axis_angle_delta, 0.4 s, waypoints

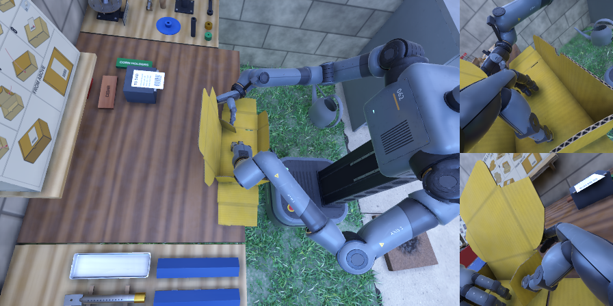R 630 -108 816, 6 96 -28, 100 -6 1, 62, tips 17 7 124, 27 85 125, 6 85 124, -16 86 121. L 551 41 778, 0 -2 -100, 6 100 -2, 80, tips 17 2 123, 28 -95 125, 6 -95 124, -17 -95 121. Base. Camera 739 359 1636, -16 -38 -91, -99 3 16

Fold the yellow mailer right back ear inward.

right position: 0.1 0.6 -0.2; rotation: 0.95 -0.32 -0.03 0.5; gripper: 3.8; thumb: 0.0 1.3 0.0; index: -0.1 -1.4 0.0; middle: 0.0 -1.4 0.0; ring: 0.1 -1.4 0.0
left position: -0.1 0.1 -0.8; rotation: -0.91 0.42 0.01 1.3; gripper: 6.5; thumb: 0.1 -0.8 0.2; index: 0.0 0.0 0.0; middle: 0.0 0.0 0.0; ring: 0.0 0.0 0.0
base: 0.0 0.0 0.0
